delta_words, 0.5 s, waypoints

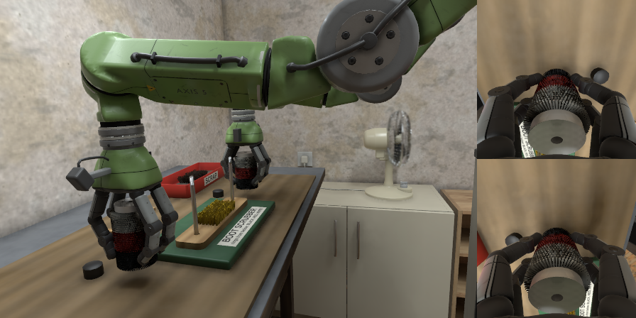R 9 204 822, 0 100 0, 92 0 -40, 40, tips 19 -28 146, 18 28 146, -18 28 146, -18 -27 146. L -162 204 442, 0 100 0, -92 0 40, 40, tips 19 28 146, 18 -28 146, -18 -28 146, -18 28 146. Base. Camera 267, -1 18 98, 100 6 0

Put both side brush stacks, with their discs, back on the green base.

R left 10 up 105 near 31 cw 18 close 15t499521493i500469489m500470489r500529489 L right 22 up 104 away 28 cw 18 close 15t499478492i500531488m500531489r500469488 B500500500
